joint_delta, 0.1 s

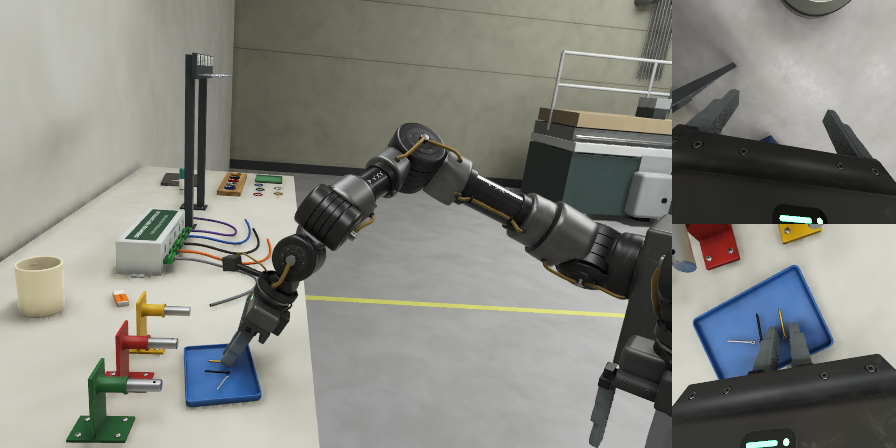R joints -46 128 21 81 -52 1 -19, 579 -662 819, 33 -37 -87, -74 -67 0, 15. L joints 138 -16 -128 82 -41 52 -165, 494 -71 917, 0 0 -100, 0 100 0, 110. Torso joints 516. Camera 1090 -66 1278, -76 -59 -27, -63 77 9

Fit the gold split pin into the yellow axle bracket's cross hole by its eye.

R497500500498502500500485 L500499499499500501500500
